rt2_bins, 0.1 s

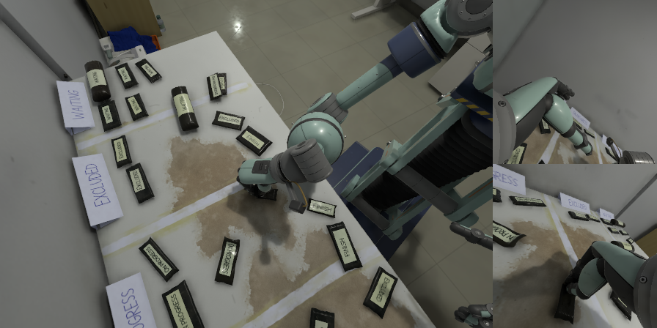R 558 -316 16, 3 3 -100, 51 -86 -1, 1, tips 14 27 124, 22 43 123, 6 43 123, -10 42 57. L 459 22 230, 48 -86 -17, -87 -44 -20, 96, tips 15 12 123, 21 -106 124, 4 -106 125, -13 -107 122. Camera 691 -189 577, -28 -31 -91, -74 67 0

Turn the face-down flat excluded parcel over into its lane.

0 128 129 130 127 126 132 255 128 128 128 128 128 128 128 128 128 128 128 128 128 128 128 128 128 128 0 128 128 128 128 128 128 128 128 128 128 128 128
